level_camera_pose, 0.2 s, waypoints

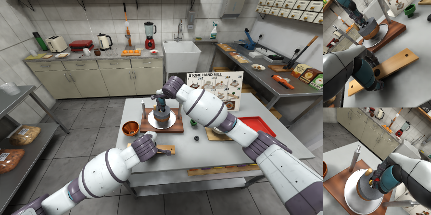R 1 546 574, 0 100 0, -28 0 96, 4, tips 22 41 152, 35 64 154, 10 67 154. L -62 666 348, -8 100 0, -1 -1 -100, 63, tips 21 -16 153, 33 -98 154, 9 -100 154. Base. Head 1 44. Camera 687, 0 69 72, 100 0 0
R500637394500600500472500596004t500500500i500500500m500500500 L484667337492600500499499400063t500500500i500500500m500500500 B500500500 E500500

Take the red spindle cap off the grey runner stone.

R500636394500600499472501596000t502523492i496489495m499489494 L484667337492600499499499400063t500501500i500501500
